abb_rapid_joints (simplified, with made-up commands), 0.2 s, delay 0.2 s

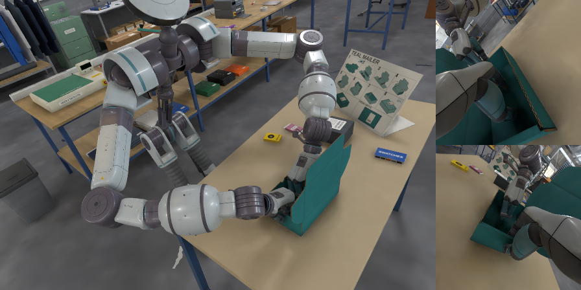R joints 69 47 -55 97 92 -57 -48, 696 -133 855, 7 14 -99, 19 97 15, 0, tips 21 44 152, 25 70 153, 9 56 79. L joints 103 39 -105 98 98 -35 -46, 679 21 823, 17 -1 -99, 5 100 0, 37, tips 24 -21 153, 22 -102 154, 9 -55 93. Torso joints 475. Base. Camera 1049 -661 1673, -61 52 -60, 73 67 -17
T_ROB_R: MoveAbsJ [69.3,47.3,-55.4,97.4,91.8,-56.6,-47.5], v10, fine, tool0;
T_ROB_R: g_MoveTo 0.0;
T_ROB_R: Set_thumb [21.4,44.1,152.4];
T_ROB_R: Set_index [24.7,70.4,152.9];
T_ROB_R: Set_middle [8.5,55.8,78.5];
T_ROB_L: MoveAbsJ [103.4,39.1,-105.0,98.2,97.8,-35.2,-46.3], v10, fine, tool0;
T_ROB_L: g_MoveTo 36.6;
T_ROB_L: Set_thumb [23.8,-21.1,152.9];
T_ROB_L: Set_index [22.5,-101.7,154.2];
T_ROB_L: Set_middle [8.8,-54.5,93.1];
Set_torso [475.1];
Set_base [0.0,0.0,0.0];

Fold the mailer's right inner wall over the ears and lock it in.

T_ROB_R: MoveAbsJ [71.6,47.3,-56.8,98.1,90.5,-57.8,-44.8], v50, fine, tool0;
T_ROB_R: Set_thumb [22.1,46.7,151.1];
T_ROB_R: Set_index [24.7,71.4,152.9];
T_ROB_R: Set_middle [8.5,55.9,78.7];
T_ROB_L: MoveAbsJ [101.2,39.0,-104.4,96.7,99.6,-34.4,-49.6], v50, fine, tool0;
T_ROB_L: g_MoveTo 35.7;
T_ROB_L: Set_thumb [25.6,-19.3,153.6];
T_ROB_L: Set_index [22.6,-97.6,155.3];
T_ROB_L: Set_middle [8.7,-55.0,92.5];
Set_base [0.0,0.1,0.0];
